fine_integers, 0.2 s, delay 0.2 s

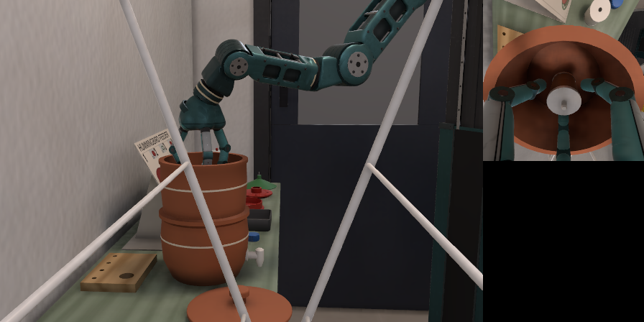R 621 2 222, 0 0 -100, -82 57 0, 62, tips 0 -39 152, 34 20 153, -34 20 153. Base. Camera 857 1001 418, -30 -94 -17, -95 31 -1
62125,185,22172,14584,-27799,-30,6191,0,-3904,15233,3400,1963,15299,-3418,1973,15274,0,0,0

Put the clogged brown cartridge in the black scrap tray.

62124,192,22214,14591,-27809,-15,5057,0,-3404,15233,2900,1663,15199,-2918,1673,15174,0,0,2
